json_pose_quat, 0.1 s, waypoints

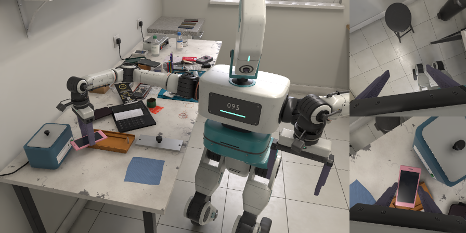R 372 -567 91, 1 0 -100, -38 -92 0, 71. L 350 267 210, 0 0 -100, 0 -100 0, 128. Base. Camera 1065 264 854, -73 -41 -54, -49 87 -1
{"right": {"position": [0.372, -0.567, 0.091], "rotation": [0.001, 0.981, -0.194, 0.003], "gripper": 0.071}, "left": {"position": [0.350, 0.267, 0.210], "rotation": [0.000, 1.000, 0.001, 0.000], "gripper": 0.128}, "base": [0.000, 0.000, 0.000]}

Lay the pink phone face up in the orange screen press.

{"right": {"position": [0.355, -0.564, 0.092], "rotation": [-0.001, 0.962, -0.274, -0.001], "gripper": 0.056}, "left": {"position": [0.351, 0.267, 0.209]}, "base": [0.001, 0.000, 0.000]}
